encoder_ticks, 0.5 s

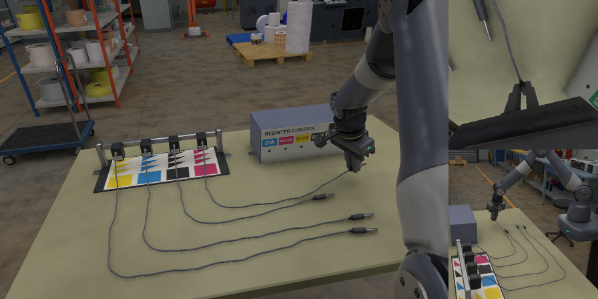R joints 16 52 79 -24 41 74, 563 -207 54, 9 -30 -95, 96 28 0, 12. Torso joints 544. Base. Camera -51 247 545, 85 -11 -52, -16 -99 -5
2232,2636,2948,1780,2517,2893,12,544,0,0,2048

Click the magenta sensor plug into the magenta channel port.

2188,2583,2986,1835,2473,2646,0,544,0,0,2048
